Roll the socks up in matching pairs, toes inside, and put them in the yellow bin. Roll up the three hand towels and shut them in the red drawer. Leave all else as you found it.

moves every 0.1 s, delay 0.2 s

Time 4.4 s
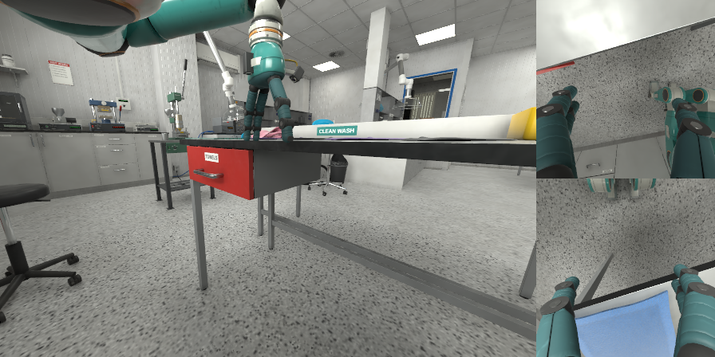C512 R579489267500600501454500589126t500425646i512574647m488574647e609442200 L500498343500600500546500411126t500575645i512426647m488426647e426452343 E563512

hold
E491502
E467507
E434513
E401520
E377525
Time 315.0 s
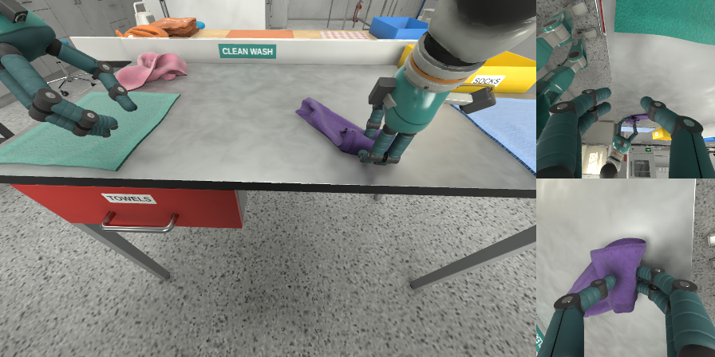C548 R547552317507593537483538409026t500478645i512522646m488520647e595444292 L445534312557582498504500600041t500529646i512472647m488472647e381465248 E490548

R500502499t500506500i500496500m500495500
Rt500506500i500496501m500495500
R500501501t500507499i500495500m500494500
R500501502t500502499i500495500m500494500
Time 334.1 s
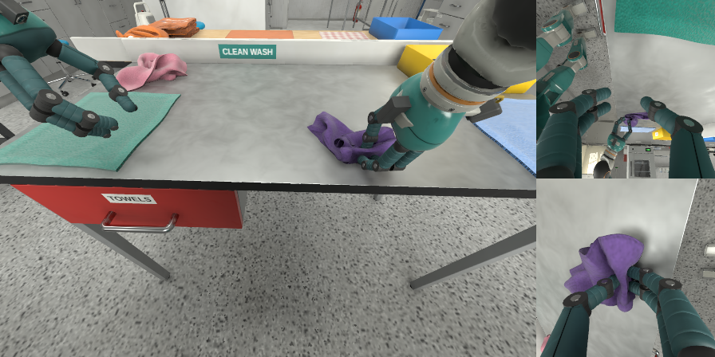C548 R545553311498591541504541409007t500485647i512509648m488509648e600448291 L445534312557582498504500600041t500529646i512472647m488472647e381465248 E490548

Rt500509497i500494497m500494497
Rt500514494i500491495m500491495
Rt500518493i500489494m500489494
hold
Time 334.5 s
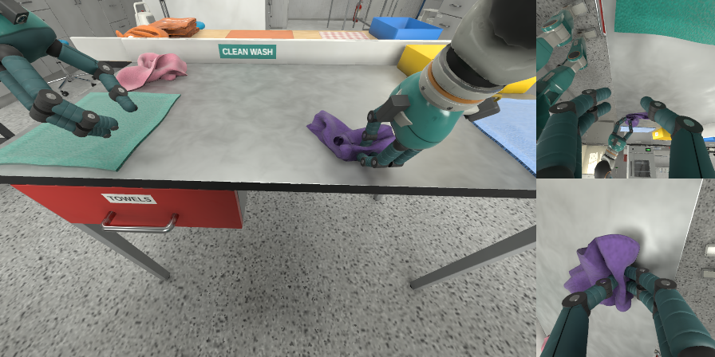C548 R545553312498591541504541409005t500483647i512505648m488506648e600448291 L445534312557582498504500600041t500529646i512472647m488472647e381465248 E490548

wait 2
R501498499496500500500
R501495498492500499500
R501492497489500499500
R502490496486500499500
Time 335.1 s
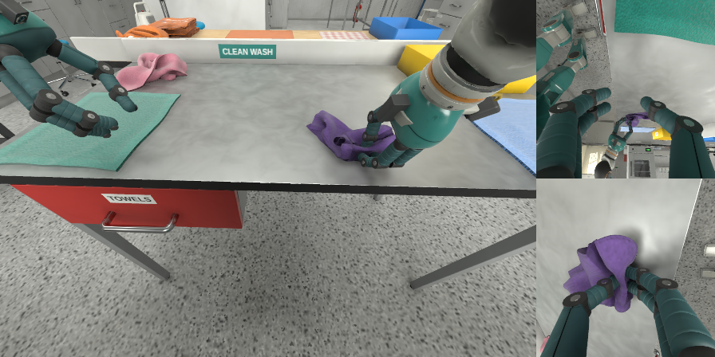C548 R545552311498592539504539408003t500485647i512505647m488506648e600447290 L445534312557582498504500600041t500529646i512472647m488472647e381465248 E490548

R503489495484500499500e502486495
R502489494485499499500e503490496
R502489492487496499500
R502489490489494499500
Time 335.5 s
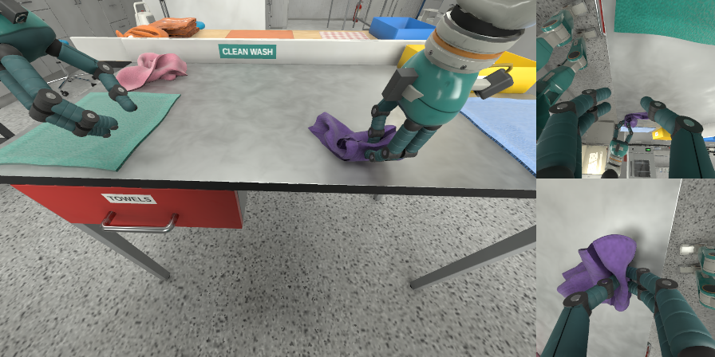C548 R546548309499598520505520402003t500486646i512505648m488506648e600439289 L445534312557582498504500600041t500529646i512472647m488472647e381465248 E490548

R503489491490493499500
R503491492490493499500
R502493495489493498500
R500495500488492497500
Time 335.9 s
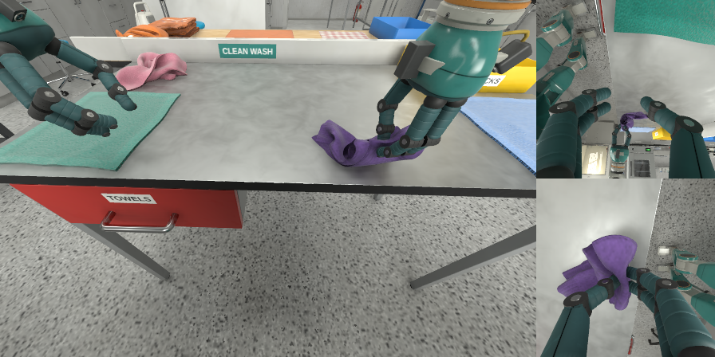C548 R547543305500600504513504401003t500486646i512506648m488507648e601435287 L445533312557582498504500600041t500529646i512472647m488472647e381464248 E490548

R497496505487492497500
R495497510486492497500
R495498512486492496500
R495499513487493496500
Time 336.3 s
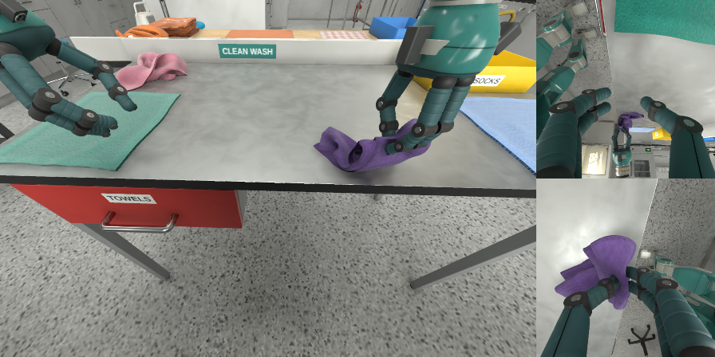C548 R547541305504599487524486404003t500486646i512506648m488507648e598436289 L445534312557582498504500600041t500529646i512472647m488472647e381464248 E490548

R495501512491495498500
R495503511495498499500
R496504511497500499500e485507506
R496505511497500499500
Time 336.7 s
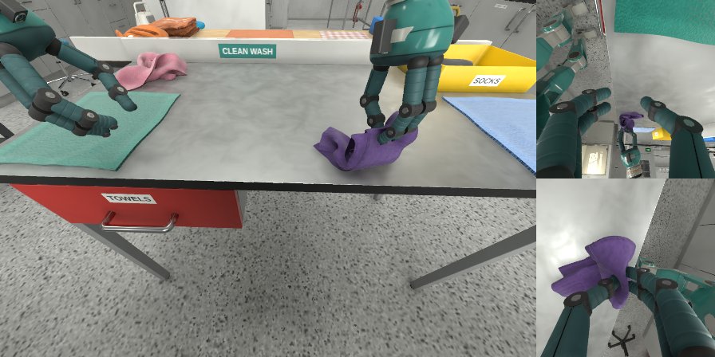C548 R546540310510595471531469410002t500487646i512506648m488507648e590442294 L445534312557582498504500600041t500529646i512472647m488472647e381464248 E490548

R496506512497500499500
R495507511496500498500
R496506512496500498500
R496506511494500498500
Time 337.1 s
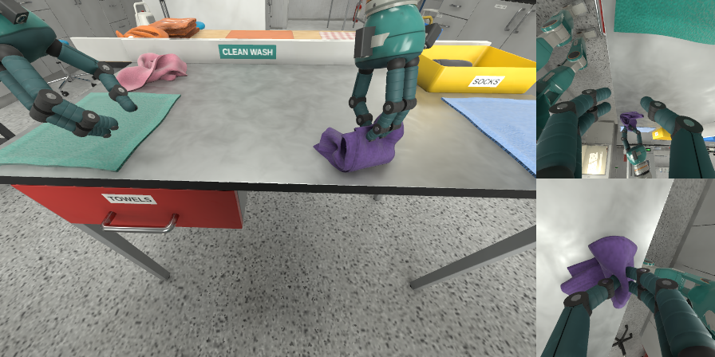C548 R544542315512593466532464412002t500487646i512506648m488507648e584447297 L445534312557582498504500600041t500529646i512472647m488472647e381465248 E490548

R496507511493500497500
R495507511493500497500
R496506512493500498500
R496505511494500498500
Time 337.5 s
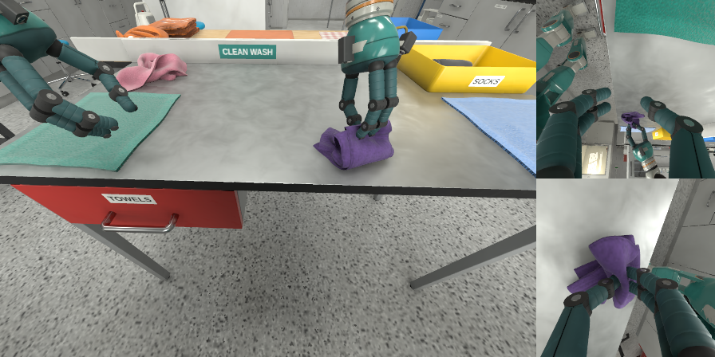C548 R542545320515590458530456416002t500487646i512506648m488507648e576454299 L445534312557582498504500600041t500529646i512472647m488472647e381465248 E490548

R496504508496500498500
R497502506498500499500
R499501503
hold
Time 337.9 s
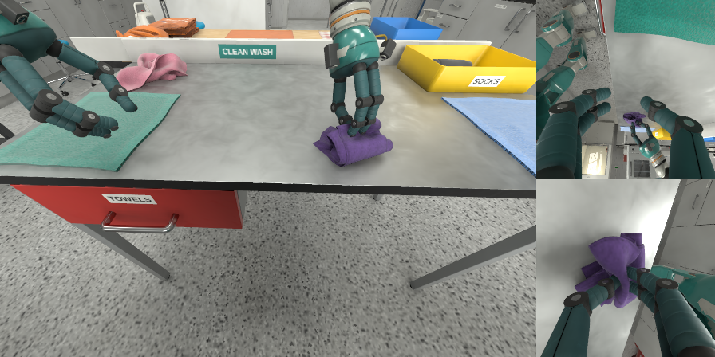C548 R540547325518584449529446421002t500487646i512506648m488507648e567463301 L445534312557582498504500600041t500529646i512472647m488472647e381465248 E490548

R500501500500500500500
hold
R500500500
hold
